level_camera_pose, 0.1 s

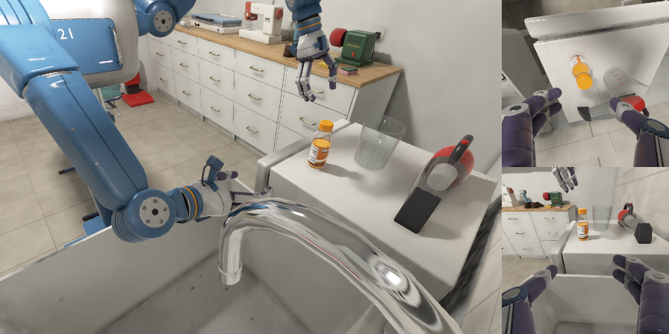R 16 353 415, 66 29 69, 73 -3 -68, 80, tips 0 -49 145, 12 48 147, -12 48 146. L 208 228 687, 36 92 -16, 81 -22 54, 70, tips 0 44 146, 12 -43 147, -12 -43 147. Camera 469, 4 59 81, 100 -6 0
R504588354566529569573497432080t500500500i500500500m500500500 L552557422536592484581478554070t500500500i500500500m500500500

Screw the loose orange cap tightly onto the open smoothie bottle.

done
